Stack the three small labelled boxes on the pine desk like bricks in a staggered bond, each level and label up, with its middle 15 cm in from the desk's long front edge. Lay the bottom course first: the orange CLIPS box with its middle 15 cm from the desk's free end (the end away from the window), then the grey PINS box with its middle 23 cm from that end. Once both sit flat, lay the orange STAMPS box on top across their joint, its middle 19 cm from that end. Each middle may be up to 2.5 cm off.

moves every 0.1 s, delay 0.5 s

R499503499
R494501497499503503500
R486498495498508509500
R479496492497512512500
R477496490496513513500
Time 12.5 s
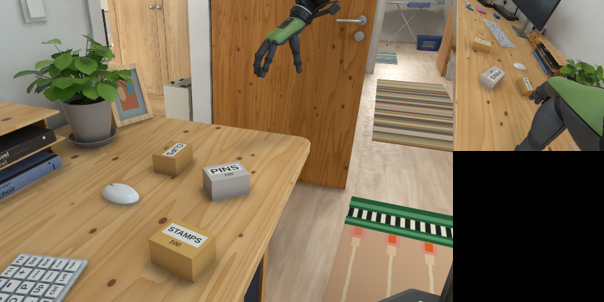C526 R540554489500600500408500462096t515488623i521606624m504606625r487607622e602449520

R474496488496513513500
R471496487496514513500
R467496485496515513500
R462497484496516511500
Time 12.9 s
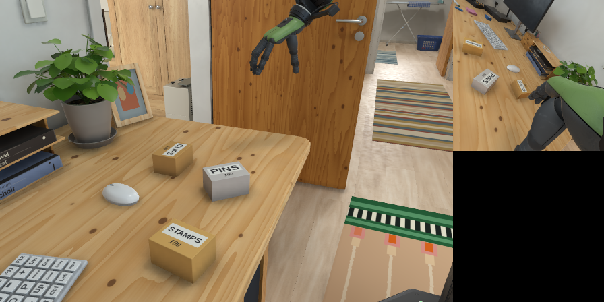C526 R537553488495600499406495466096t515488623i521606624m504606625r487607622e605452521

R457497481496516509500
R451496478496517507500
R448494476496516504500
R447492477496514501500
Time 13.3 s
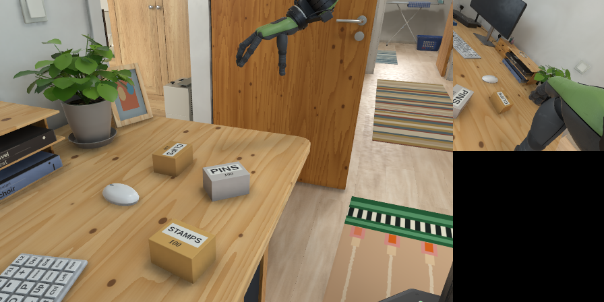C526 R525549484474597497404474489096t515488623i521606624m504606625r487607622e615470520

R447490479496513499500
R448489482495512497500
R448487483494511496500
R449485485493511495500
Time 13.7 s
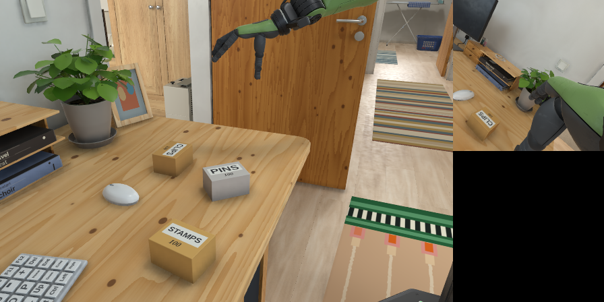C526 R507548476462593499408463513096t515488623i521606624m504606625r487607622e616495505

R454485486493509495500
R463486488494507495500
R477490493496504497500
R491495498498502499500
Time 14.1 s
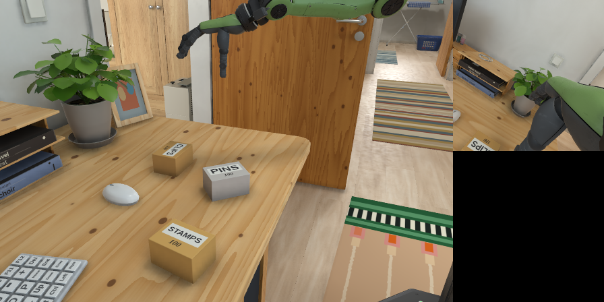C526 R485544467465594499411467532096t515488623i521606624m504606625r487607622e599506482

hold
hold
hold
hold
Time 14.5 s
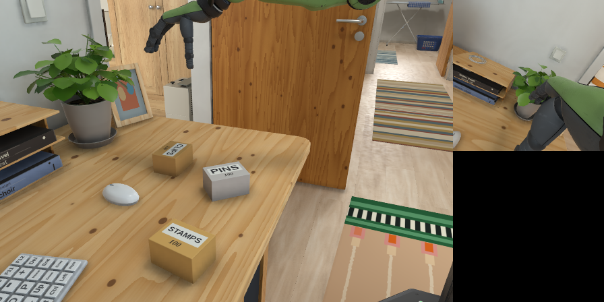C526 R468538461471596493413477544096t515488623i521606624m504606625r487607622e578500465

hold
R499503500
hold
hold
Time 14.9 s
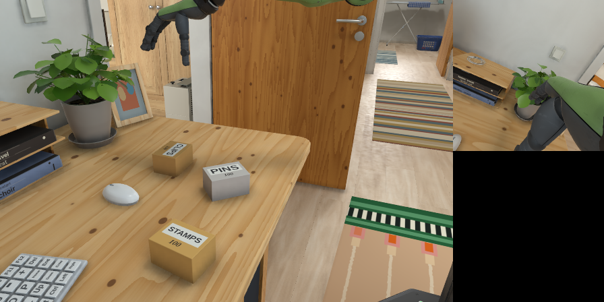C526 R467537461471596493414478546096t515488623i521606624m504606625r487607622e576498463

hold
R500503499
R500507499e499504499
R500512499e499510499
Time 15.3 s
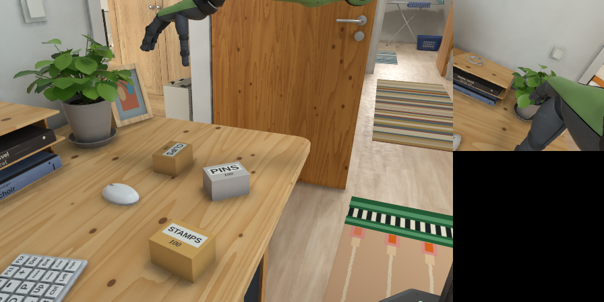C526 R467537462471596493414478545096t515488623i521606624m504606625r487607622e576498463

R500518499e499516499
R499522499e499519499
R500527499e499521499
R500527499e499521499
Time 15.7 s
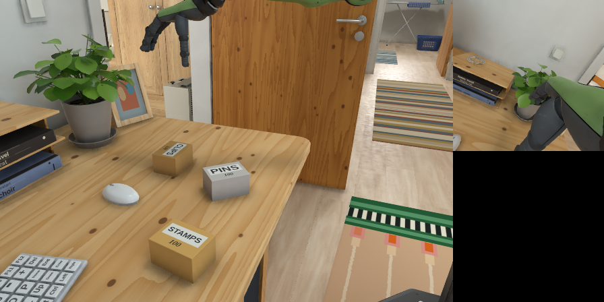C526 R467538462471595493414478545096t515488623i521606624m504606625r487607622e576498463

R500526499e499521499
R500523499e499521499
R500523499e499521500
R500521499e499521500
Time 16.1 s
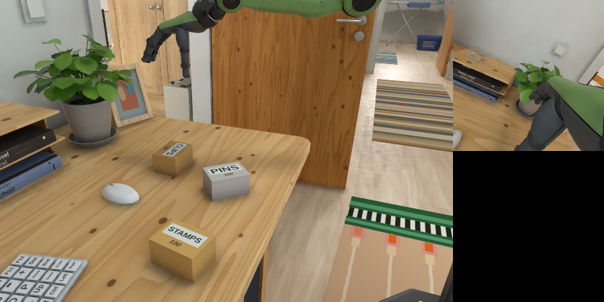C526 R466545462471596493414478545096t515488623i521606624m504606625r487607622e576504463

R500522499e499521500
R500523499e499521499
R500525499e499521499
R500523499e499521499
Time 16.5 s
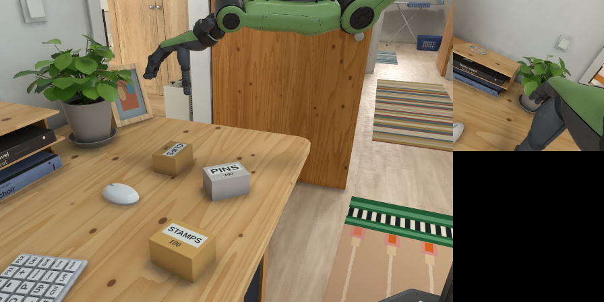C526 R467555461471596492414478545096t515488623i521606624m504606625r487607622e576513463

R499522499e499521500
R500522499e499522500
R500524499e499522500
R500525499e499522499
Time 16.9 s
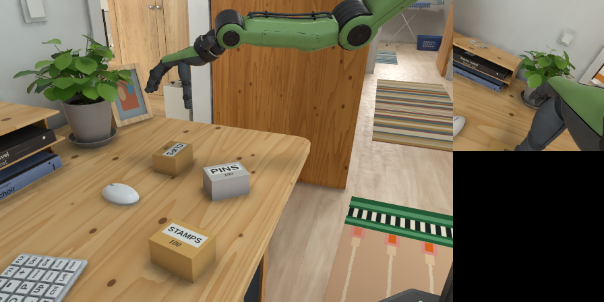C526 R467564462471596492414478545096t515488623i521606624m504606625r487607622e576522463

R500524499e499522499
R500523499e499522499
R500523499e499521500
R500523499e499521500
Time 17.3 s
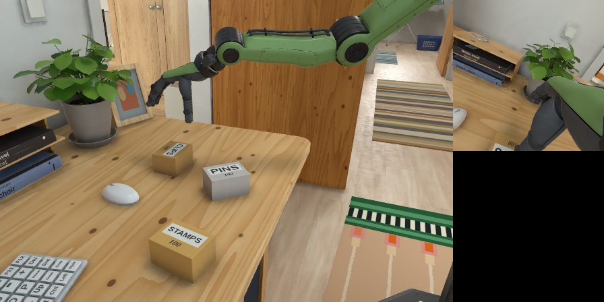C526 R467573461471596492414478545096t515488623i521606624m504606625r487607622e576531463

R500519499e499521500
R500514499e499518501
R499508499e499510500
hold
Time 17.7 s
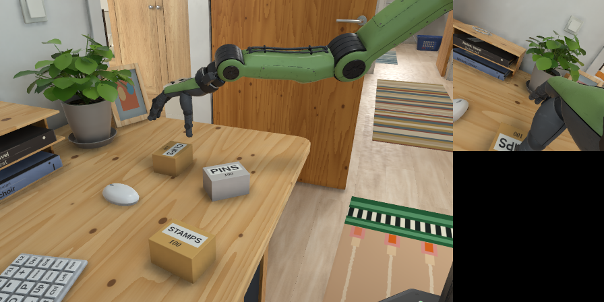C526 R467583461471596492414478545096t515488623i521606624m504606625r487607622e576541463

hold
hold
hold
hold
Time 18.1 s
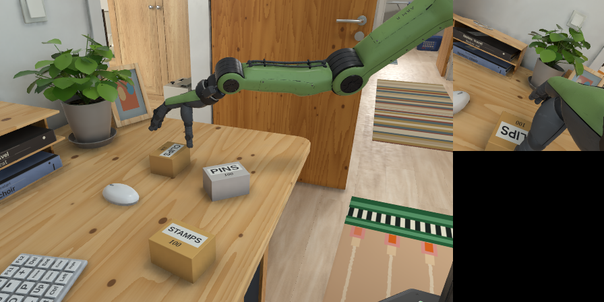C526 R467589461471596493414478545096t515488623i521606624m504606625r487607622e576550463

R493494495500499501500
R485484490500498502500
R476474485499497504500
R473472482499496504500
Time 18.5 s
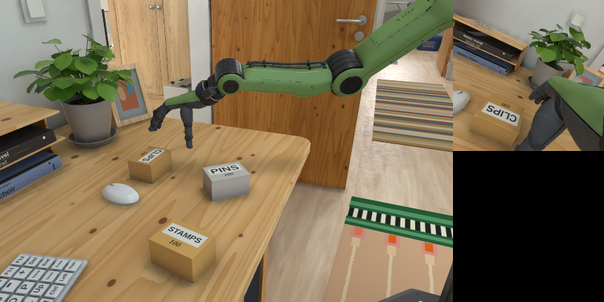C526 R466590461471595493414478545096t515488623i521606624m504606625r487607622e575550463

R475473483499497504500
R481479487499497503500
R489488493
R496496498500499501500
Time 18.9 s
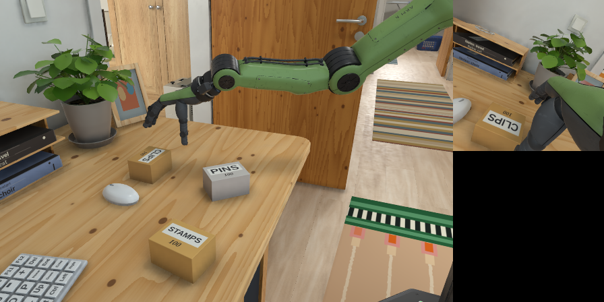C526 R464586460470595492413476544096t515488623i521606624m504606625r487607622e573548461

R500501500
hold
hold
R500506499e500504500
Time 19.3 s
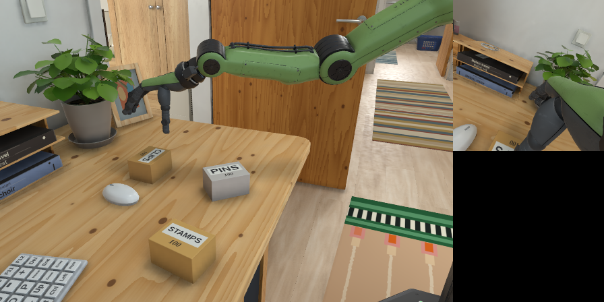C526 R453575453466593489413473541096t515488623i521606624m504606625r487607622e565541455

R500515499e500513500
R500524500e500520500
R499528500e500522499
R499527499e499521499
